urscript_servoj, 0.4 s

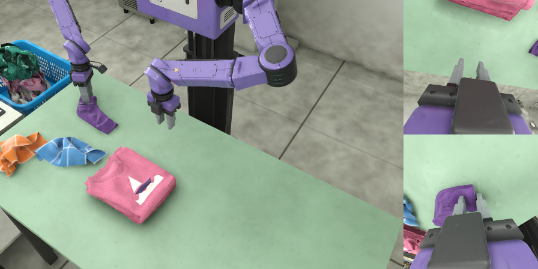R joints 78 69 58 121 -113 -55 141, 380 -258 818, 18 11 -98, -84 -49 -21, 28. L joints 81 50 77 121 -78 -91 101, 391 145 922, 0 0 -100, 0 -100 0, 32. Torso joints 841. Base. Camera 1020 705 1835, -54 -36 -76, -55 84 0
servoj([1.3691, 1.2070, 1.0146, 2.1080, -1.9672, -0.9561, 2.4577]) # right
rq_move(180) # right
servoj([1.4063, 0.8669, 1.3520, 2.1148, -1.3683, -1.5950, 1.7690]) # left
rq_move(167) # left
set_torso([0.841])
set_base([0.000, 0.000, 0.0000])

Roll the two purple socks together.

servoj([1.3701, 1.1829, 1.0183, 2.0875, -1.9555, -0.9533, 2.4590]) # right
rq_move(200) # right
servoj([1.4062, 0.8660, 1.3522, 2.1132, -1.3675, -1.5951, 1.7681]) # left
set_base([0.000, 0.000, -0.0003])
